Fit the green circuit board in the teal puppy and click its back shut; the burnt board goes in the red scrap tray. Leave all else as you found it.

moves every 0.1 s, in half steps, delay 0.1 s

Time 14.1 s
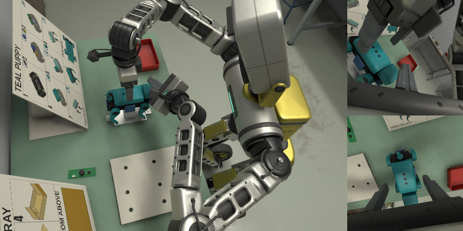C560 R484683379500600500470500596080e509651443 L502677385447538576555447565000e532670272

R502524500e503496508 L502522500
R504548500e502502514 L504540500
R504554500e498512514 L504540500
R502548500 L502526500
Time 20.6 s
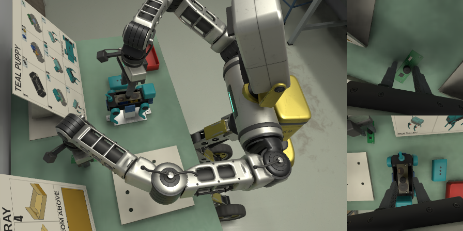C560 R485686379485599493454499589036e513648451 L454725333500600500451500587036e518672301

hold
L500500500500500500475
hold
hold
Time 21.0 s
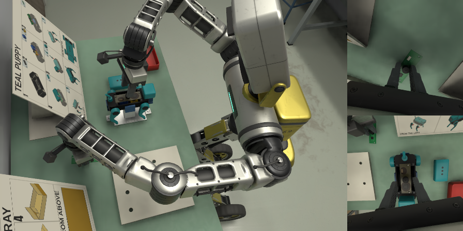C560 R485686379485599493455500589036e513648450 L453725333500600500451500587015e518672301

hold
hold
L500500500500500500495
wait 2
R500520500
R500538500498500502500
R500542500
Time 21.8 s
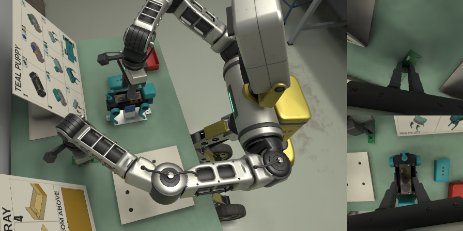C560 R485689379485599493454500589036e512648450 L454725333500600500451500587015e518672301

R500530500
R500516500
hold
R500500500
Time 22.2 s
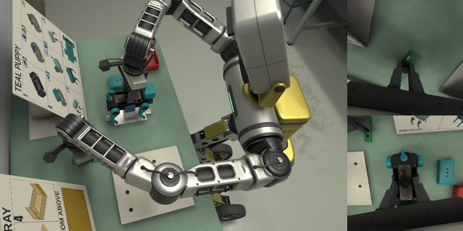C560 R485694379484598492455500589036e512652452 L453725333500600500451500587015e518672301

R500500500500500500475
hold
hold
hold
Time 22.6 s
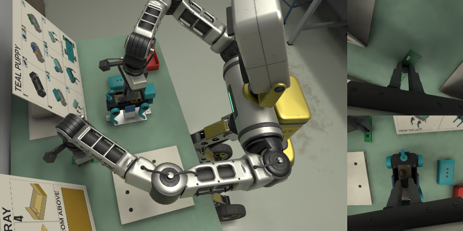C560 R485694379484598492455500589016e512652452 L453725333500600500451500587015e518672301

hold
R500500500500500500495
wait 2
R500488500 L502466502
R500474502 L507430507500498500500
R497454512500502500500 L516408516500496500500
R490444529500506500500 L525408525500494500500
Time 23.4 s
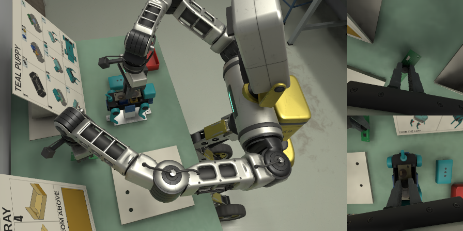C560 R484690379484598492455500589016e512651452 L455715334500600500450500586015e518669301

R483456560500514500500e522484535 L534412536500494500500
R481476588500522500500e527496558 L543418545500494500500
R490496598500530500500e532506568 L552432557500494498500
R505512595502536500500 L559446563500494498500
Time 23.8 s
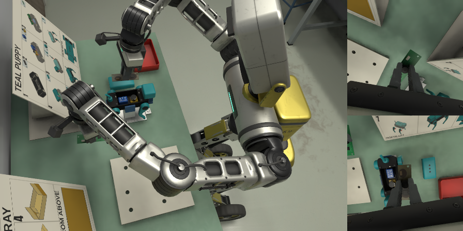C560 R481683393483598493466501594016e516648459 L462697342499600500446500584015e520659302

R513528592502538500500 L564460568500494500500
R517542593500536498500 L568468571500494500500e509470509
R519552593500530498500 L570474573500494500500
R519556591500526500500 L568476571
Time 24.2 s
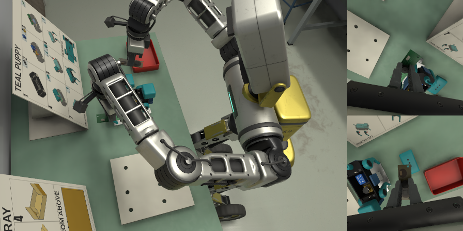C560 R484689413483598498492501600016e524653474 L476689357499600499442500582015e522653304

R520556589500526500500 L559480561502496498500
R520558589500528498500 L546484550502496498500
R520558589502530498500 L527492529
R518556585502530500500
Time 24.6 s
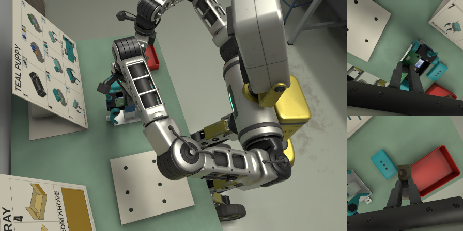C560 R489702432483599501512501599016e536663489 L488685369500600500440500580015e523649308

R517550575500528500500
R515540562500522500500
R508522537502512500500
R503508512
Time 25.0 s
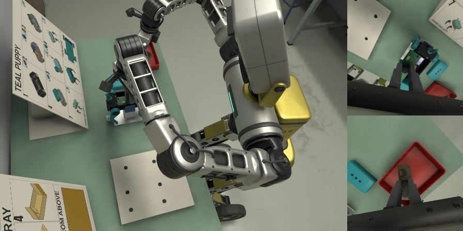C560 R492711447483598505530501595016e548671497 L488685370500600500440500580015e523648309

hold
hold
R500522498 L491504523500498500500
R500542496498500500500 L481510542
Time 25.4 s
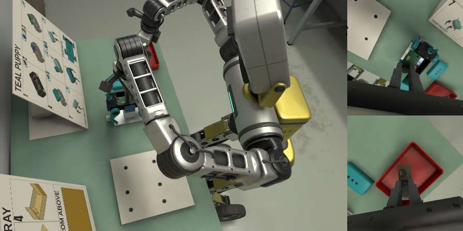C560 R492712448483598506530500595016e549672497 L488685370500600500440499580015e523648309

R500546498 L480522546
R500536498 L486530533
R500526498 L494532515
R500520500 L497528506
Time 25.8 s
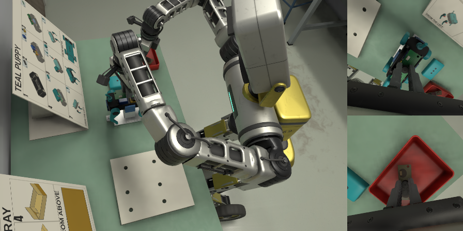C560 R492721447483598505530501595016e549674498 L485690378500600500439500579015e521650318

L500520500
L500514500500498500500
L500512500
R498500500500500500520 L500510500
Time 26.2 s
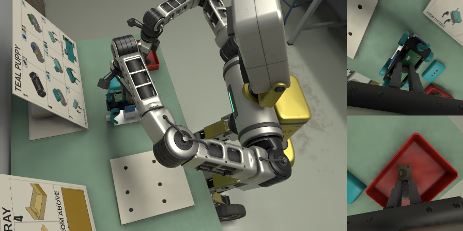C560 R492723447483598505530501595016e550675498 L484694378500600500439500579015e520653317

L500506500
R500500500
hold
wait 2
L500502500500500500521
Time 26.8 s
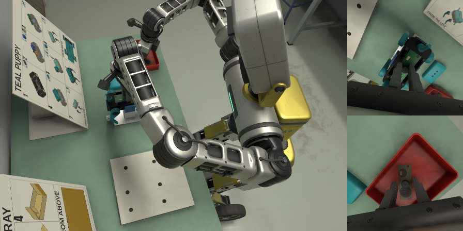C560 R492723447483598505530501595036e549674498 L484695378500600500439500579015e520653317

hold
hold
hold
R500482500 L500484498
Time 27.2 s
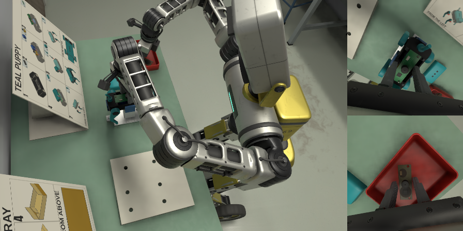C560 R492723447483598505530501595036e550674498 L484695378500600500438500579036e520653317

R500452500e497482496 L500454496
R491428493500496498540 L509440479
R476418485500488496540 L518454448
R463434469501476492540 L525474422e517480422
